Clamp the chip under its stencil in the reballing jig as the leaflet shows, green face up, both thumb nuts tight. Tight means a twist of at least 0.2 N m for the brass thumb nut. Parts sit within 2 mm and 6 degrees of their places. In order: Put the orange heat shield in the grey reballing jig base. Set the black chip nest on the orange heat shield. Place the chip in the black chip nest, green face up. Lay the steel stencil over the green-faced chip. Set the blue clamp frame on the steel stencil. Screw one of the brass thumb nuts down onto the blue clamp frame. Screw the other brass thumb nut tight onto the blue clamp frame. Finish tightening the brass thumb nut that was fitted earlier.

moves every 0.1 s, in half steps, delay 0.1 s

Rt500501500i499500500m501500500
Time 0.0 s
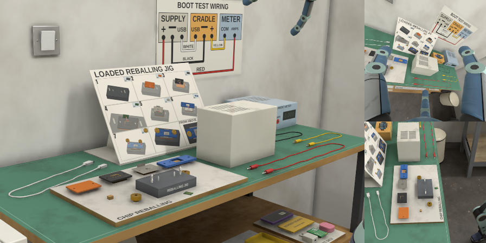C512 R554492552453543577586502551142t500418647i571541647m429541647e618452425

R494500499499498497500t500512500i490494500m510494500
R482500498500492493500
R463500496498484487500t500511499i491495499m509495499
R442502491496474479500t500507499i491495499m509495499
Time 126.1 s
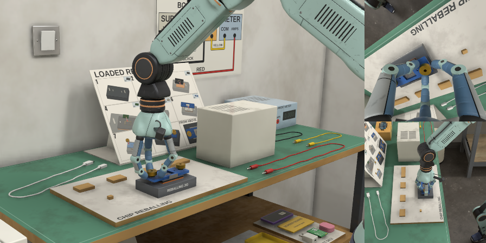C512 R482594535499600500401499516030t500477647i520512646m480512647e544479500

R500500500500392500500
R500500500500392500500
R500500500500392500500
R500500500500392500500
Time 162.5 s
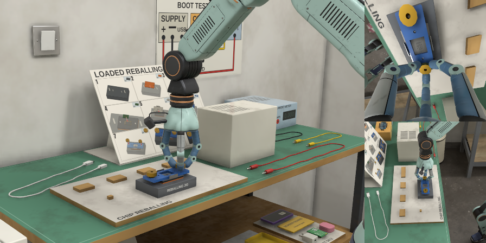C512 R500594552500600500501500600021t500481646i517508646m485511646e552477508

Ri487500495
Rm507488495
hold
hold
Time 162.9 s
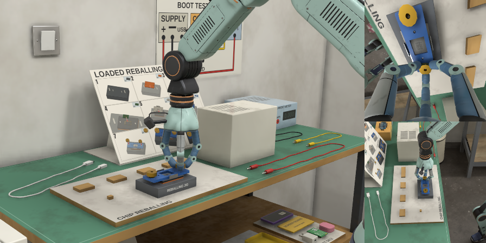C512 R500594552500600500501500600021t500482646i517508646m485510646e552477508

R500500500500526500500
R500500500500550500500
R500500500500558500500
R500500500500554500500
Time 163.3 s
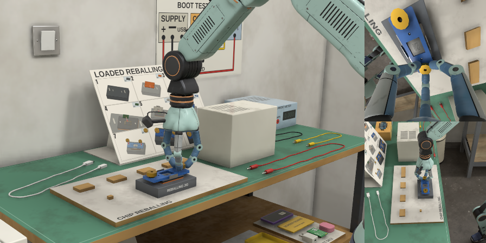C512 R500594552500600500519500598021t500481646i516508646m485510646e552477508

R500500500500534500500
R500500500500512500500
Ri487501496m507488495
hold
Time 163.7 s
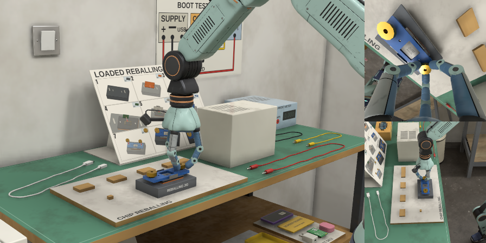C512 R499594552500600500543500590021t500481646i516508646m485510646e552477508

hold
R501500498500542500500t500508497i490497496m506487495
R501500498500576500500i493495496
R500500500500556500500
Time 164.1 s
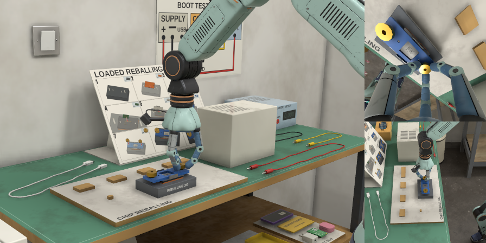C512 R500594552500600500553500585021t500481646i514512646m484508646e552477508

R500500500500520500500t500507497m508494496
Ri488496495m510497495
Rm511499496
Rm511499496
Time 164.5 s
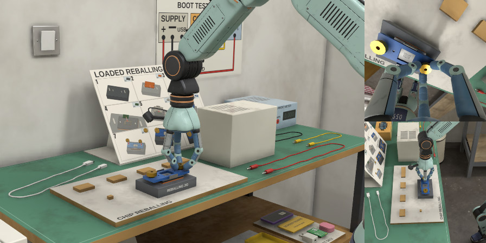C512 R500594552500600500573500569021t500482646i517510646m483504646e552477508

Ri489495495m511500496
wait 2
Rt500512494i481491490m518496491
R499500502500502500500t500520489i473485482m527491483
R499500502500512500500t500521488i472485481m529491482
R501500503500520500500t500520489i471484480m529492482
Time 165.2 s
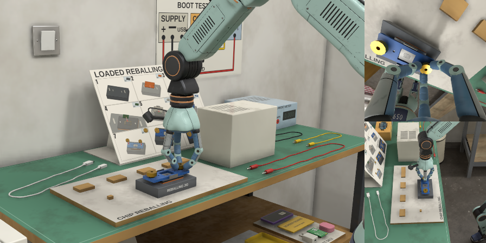C512 R500594552500600500574500568019t500483645i517510646m484505645e552477508

R501498503500514500500
Ri471486481
hold
hold
Rm528492483
hold
hold
hold
hold
hold
Rt500518490i470487481m528493483
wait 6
Ri470487480m529494482
hold
hold
Rt501517491i469487480m529494483
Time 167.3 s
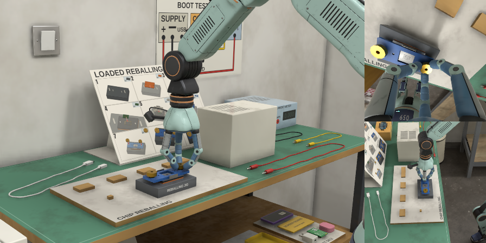C512 R500594552500600500579500561020t500483645i518509646m485507646e552477508

hold
hold
hold
Rt500509496i483493492m515495493
Rt500500499i499500500m501500500
Rt500498500i502501500m498501500
Rt500497500i503502500m497503500
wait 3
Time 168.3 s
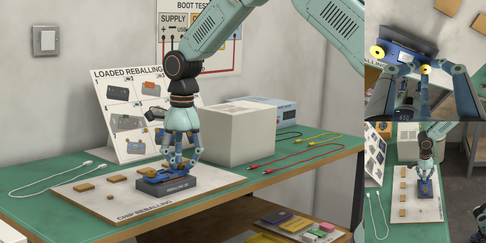C512 R500594552500600500579500561027t500479646i521510646m482509646e552477508

hold
Ri499500500
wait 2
R500496500t500499500i501500500m499500500
R500492500
R500488500
R500488500t500498500i500501500m498502500
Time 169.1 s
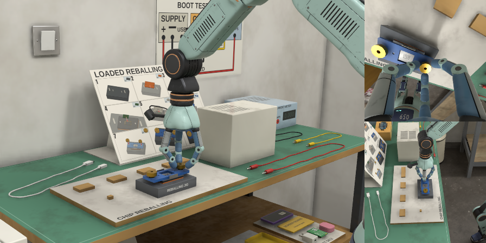C512 R500593552500600500579500561028t500479645i521511646m481509646e552476508

R500488500t500498501
R500488500t500497501i500502500m498503501
R500488500
R500488500
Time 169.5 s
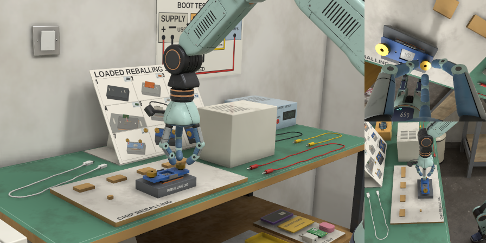C512 R500590552500600500579500561032t500476646i521512646m479512646e553475507

R500490500
R500490500m499500500
R500488500
R500490500
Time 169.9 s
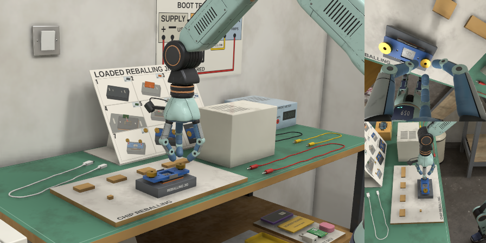C512 R500588552500600500579500561033t500475646i522513646m479512647e554474506

R500494500
hold
hold
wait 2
R500500500500490500500
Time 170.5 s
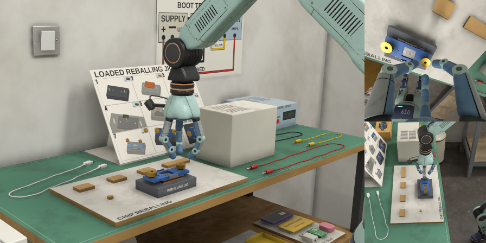C512 R500587552500600500579500561034t500475646i522513646m478512647e554473506

R500500500500474500500
R500500500500450500500
R500500500500430500500
R500500500500420500500
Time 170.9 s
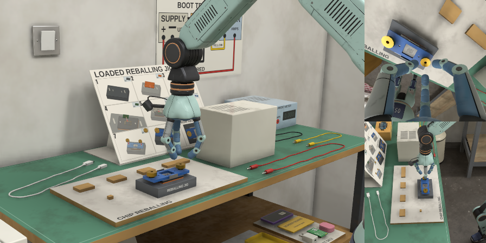C512 R500587552500600500564500576034t500475646i522513646m478512647e554473506

R500500500500414500500
R500500500500410500500
R500500500500412500500
R500504500500418500500
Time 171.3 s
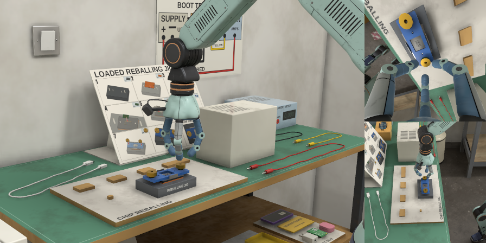C512 R500587552500600500506500600034t500475646i522513646m478512647e554473506

R500506500500428500500
R499508502500450500500
R499510502500472500500
R500506500500488500500
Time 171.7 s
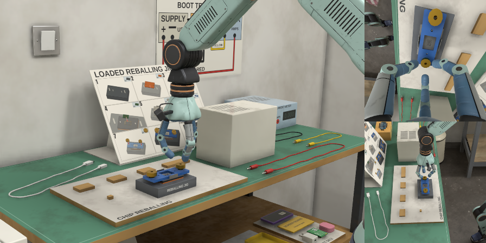C512 R500588552500600500456499590034t500475646i522513646m478512647e554473506

hold
hold
hold
hold
R500506500
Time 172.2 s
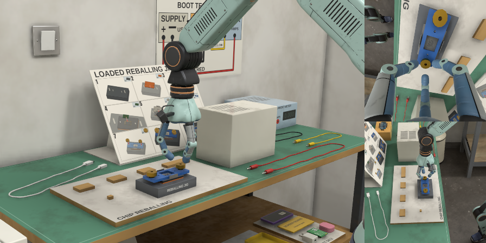C512 R500589552500600500451499587034t500475646i522513646m478512647e553474506

R500512500
R500518500
R500522500499500502500
R500520500
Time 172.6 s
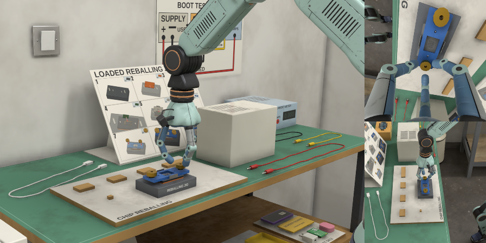C512 R500592552500600500451500587034t500475646i522513646m478512647e553475507

R500514500
R500506500
hold
Rt500505500i496498500m505497500
hold
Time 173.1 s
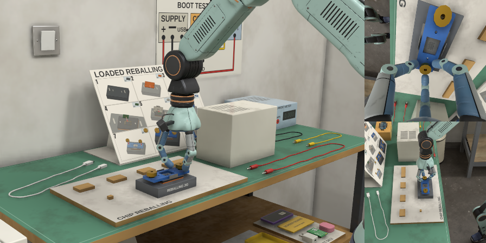C512 R500594552499600500451499587034t500475646i522513646m478512647e552476508

Rt500505500i496497500m505497500
Rt500505500i496497500m505497500
Rt500505500i496497500m505497500
Rt500501500i499499500m502499499
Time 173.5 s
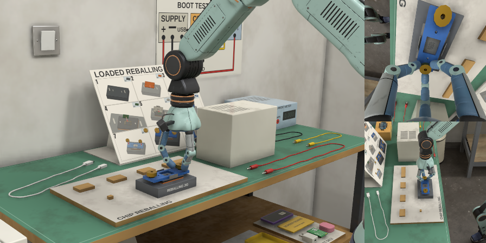C512 R500594552499600500451499587023t500481647i517510647m483510648e552476508

Rt500504498i495497497m506497496
Rt500507496i491495495m510495494
hold
Rt500506497m509495496
Ri493495496
hold
R500500500
R500500500500504500500t500507497i491495496m510495495
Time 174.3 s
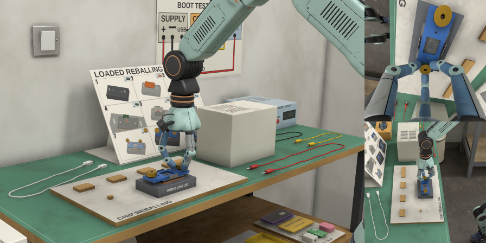C512 R500594552499600500451499587021t500482646i516509646m484509647e552476508

R500500500500530500500t500508496i490494495m511494494
R500500500498552499500
R500500500498538499500
R500498500500514500500i488497495m509491495
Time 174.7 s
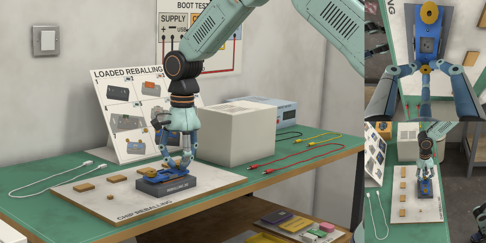C512 R500594552499600499473501596020t500482646i518507646m486511646e552477508

hold
hold
Ri487498495m508489495
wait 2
Rt500514494i480495490m515485490
R500500500500502500500t500521489i471490482m523480482
R500500500500512500500t500522488i470489481m524479481
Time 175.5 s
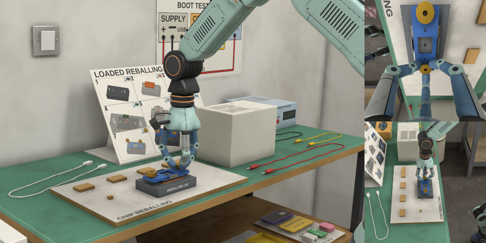C512 R500594552499600500476500597020t500482646i517507646m486510646e552476508

R500498500500520500500
R500498500500516500500i470490482
Ri470491481
hold
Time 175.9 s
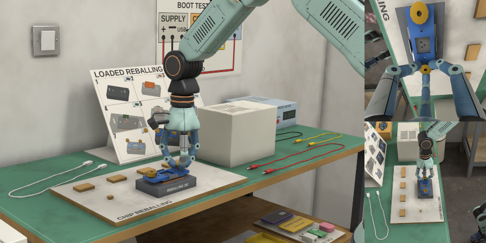C512 R500594552499600500485500599019t500483646i517507646m486510646e552477508

hold
Rm523478481
hold
hold
Ri469492481m522477481
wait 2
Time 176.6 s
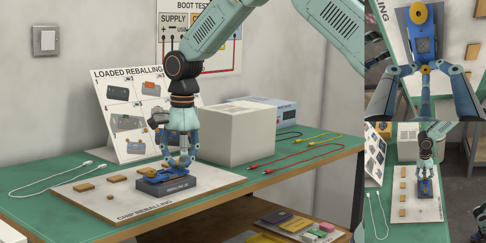C512 R500594552499600500485500599019t500483646i516507646m486510646e552477508

hold
R500498500500510500500
R500498500500518500500
R500498500500514500500
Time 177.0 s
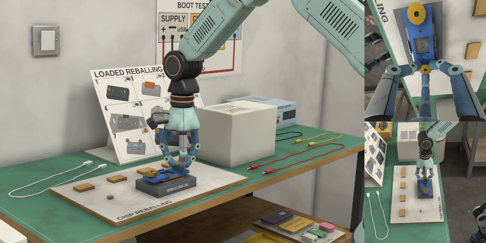C512 R500594552499600500489500599019t500483646i516508646m486509646e552477508

hold
Rt501522488i469493482m522477481
hold
hold
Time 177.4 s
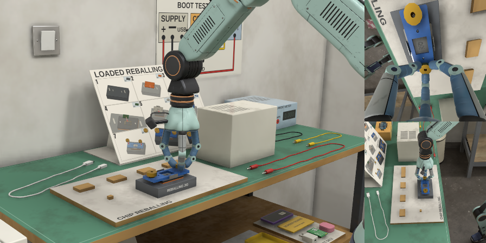C512 R500594552499600500493500600019t500483646i516508646m485509646e552477508

R500498500500514500500
R500498500500524500500
R500498500500520500500
hold
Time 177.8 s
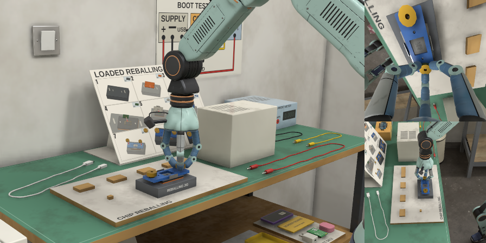C512 R500594552499600500503500600019t500483646i515509646m485509646e552477508

hold
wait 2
R500498500500514500500
R500498500500526500500
R500498500500520500500
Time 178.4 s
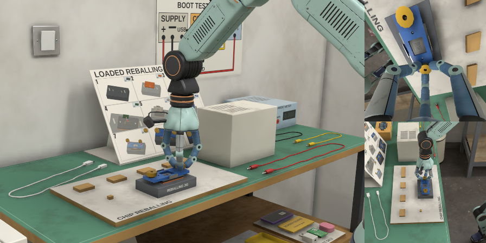C512 R500594552499600500509501600019t500483646i515509646m485509646e552477508

hold
hold
Rt501522487m522476480
hold
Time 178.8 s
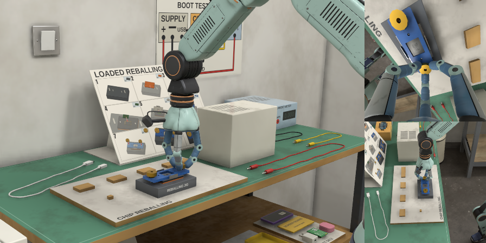C512 R500594552499600500516501599019t500483646i515509646m485509646e552477508

hold
R500498500500514500500
R500498500500526500500
R500498500500520500500
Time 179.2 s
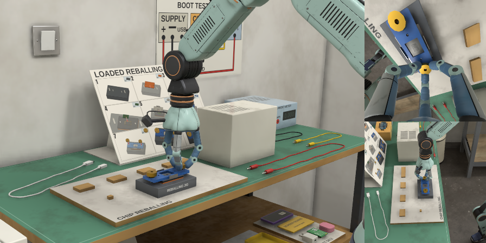C512 R500594552499600500522501597019t500483646i515509646m485508646e552477508

hold
hold
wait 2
R500498500500514500500
R500498500500524500500
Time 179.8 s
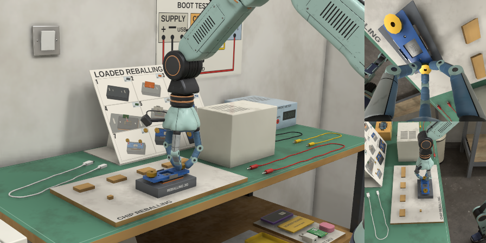C512 R500594552499600500527501596019t500483646i515509646m485508646e552477508

R500498500500518500500
hold
hold
hold
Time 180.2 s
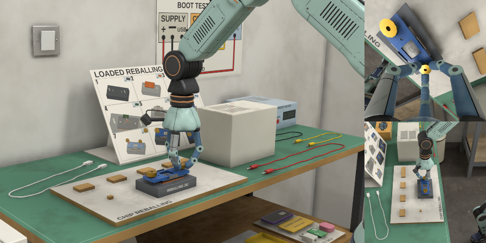C512 R500594552499600500537501593019t500483646i515509646m485509646e552477508

hold
R500498500500514500500
R500498500500524500500
R500498500500518500500
hold
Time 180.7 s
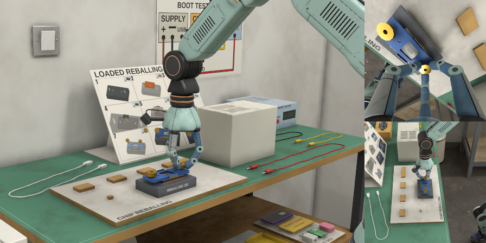C512 R500594552499600500546501589019t500483646i515509646m485509646e552477508

hold
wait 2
R500498500500510500500
R500498500500514500500
R500498500500510500500
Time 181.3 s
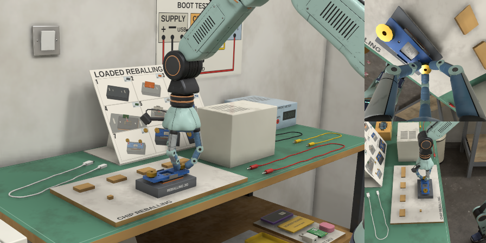C512 R500594552499600500549501587019t500483646i516509646m485509646e552477508

R500498500500506500500
hold
hold
hold
R500498500500508500500
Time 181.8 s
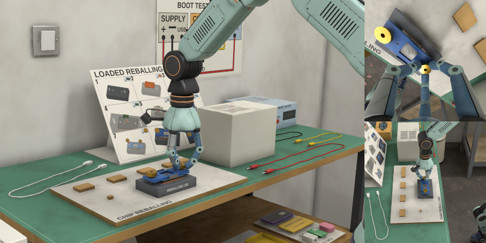C512 R500594552499600500552501586019t500483646i516509646m485509646e552477508

R500498500500514500500
R500498500500512500500t501522487m521475480
hold
hold
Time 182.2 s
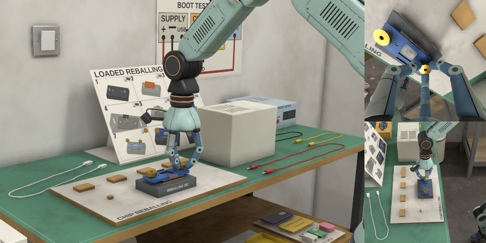C512 R500594552499600500556501583019t500483646i516508646m485509646e552477508

hold
hold
R500498500500510500500
R500498500500516500500
R500498500500512500500
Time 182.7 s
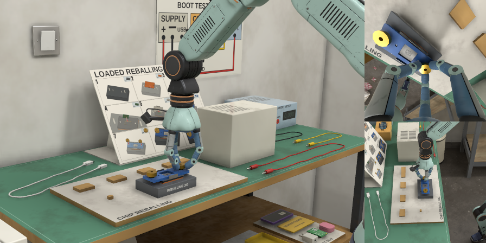C512 R500594552499600500559501581019t500483646i516508646m485509646e552477508

hold
hold
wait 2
R500498500500508500500
R500498500500512500500
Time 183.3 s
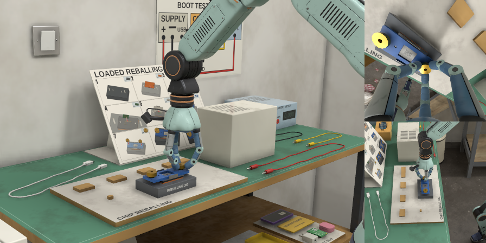C512 R500594552499600500562501579019t500483646i516508646m485509646e552477508

hold
Rt501521488i469492481m523492487
Rt500517491i475487482m521505492
hold
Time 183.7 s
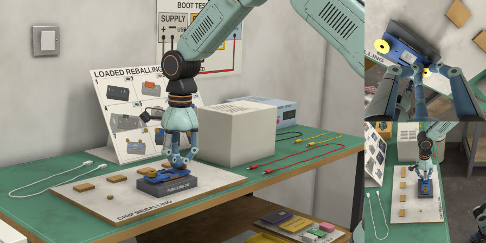C512 R498594552499600500565501576012t500488643i510511645m490488638e551477508

Rm522505491
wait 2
Rt500508495i487493492m511500495
Rt500500499i499500500m501500500
Rt500498500i502501500m498501500
Rt500497500i503503500m496503501
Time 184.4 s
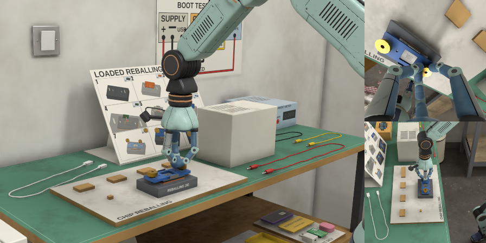C512 R498594552499600500565501576014t500487644i511511645m490488638e552477508

Rt500495500i505503499m492508503
Rt500493501i507502500m492513506
Rt500492502i507500501m490516508
Rt500495502i504499501m491522508
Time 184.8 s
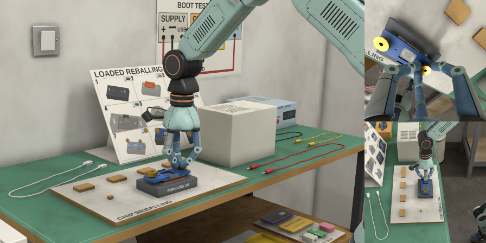C512 R499594552499600500565501576023t500481645i516514645m484491639e552476508

Rt500498501m490524508
Rm494518504
Rm501505501
Rm504498499
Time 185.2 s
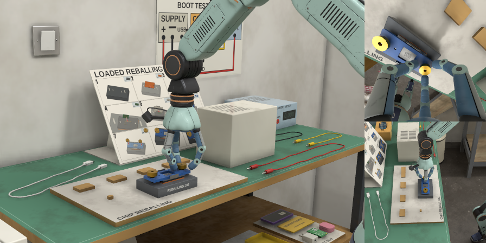C512 R500594552499600500565501576036t500476646i521513646m475515648e552476508

Rm505495498
Rm503496499
hold
hold
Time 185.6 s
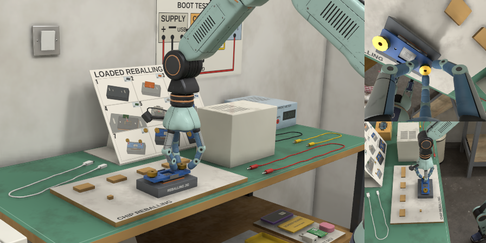C512 R500594552499600500565501576033t500476646i521513646m479513647e552476508

R500502500
hold
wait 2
R500494500t500499500i501500500m499500500
R500490500
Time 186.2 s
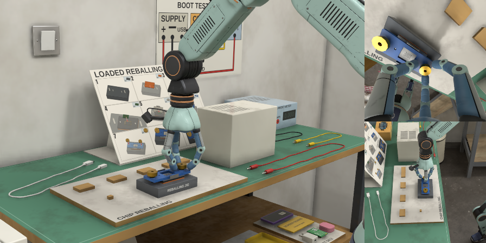C512 R500594552499600500565501576033t500476646i521513646m479512647e552477508

R500488500
R500488500
R500488500
R500488500
